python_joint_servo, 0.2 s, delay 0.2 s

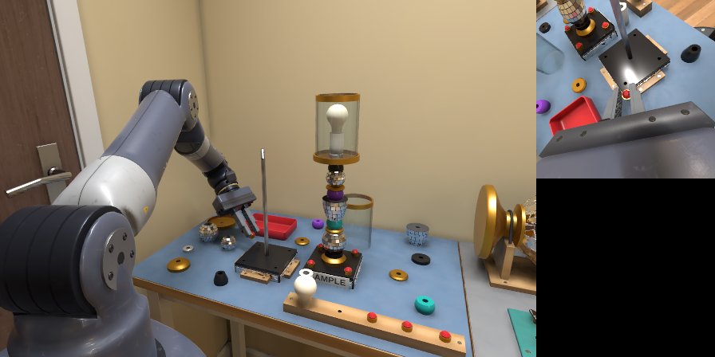R joints -22 73 46 -32 93 -40, 580 87 60, -23 -67 -71, -94 34 -1, 16. Torso joints 461. Base. Camera -122 -348 458, 84 45 -29, 46 -89 -4
arm.servo_j([-0.389, 1.276, 0.809, -0.556, 1.628, -0.693])
arm.gripper.move(0.016)
torso.move(0.461)
base.move(0.000, 0.000, 0.000)

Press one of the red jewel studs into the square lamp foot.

arm.servo_j([-0.362, 1.243, 0.887, -0.570, 1.577, -0.689])
arm.gripper.move(0.000)
